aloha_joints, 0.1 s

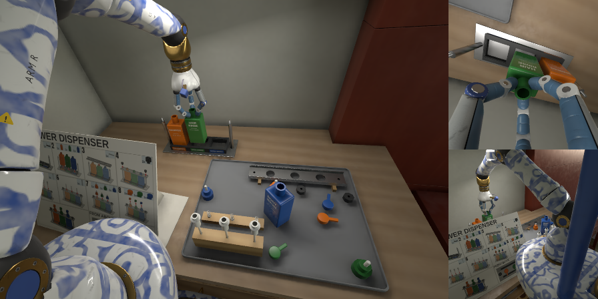R joints -14 49 -21 73 18 60 -87, 633 19 168, 1 0 -100, 21 98 0, 18, tips 0 -17 146, 15 9 146, -14 8 146. Torso joints 573. Base. Camera 65 -242 538, 71 21 -68, 20 -98 -9
[-0.246, 0.861, -0.366, 1.275, 0.316, 1.048, -1.516, 0.12, 0.000, -0.017, 0.146, 0.015, 0.009, 0.146, -0.014, 0.008, 0.146, 0.573, 0.000, 0.000, 0.000]

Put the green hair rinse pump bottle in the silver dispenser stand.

[-0.245, 0.868, -0.364, 1.286, 0.319, 1.031, -1.512, 0.02, 0.000, -0.005, 0.141, 0.000, 0.000, 0.138, 0.001, -0.001, 0.138, 0.573, 0.000, 0.000, 0.000]
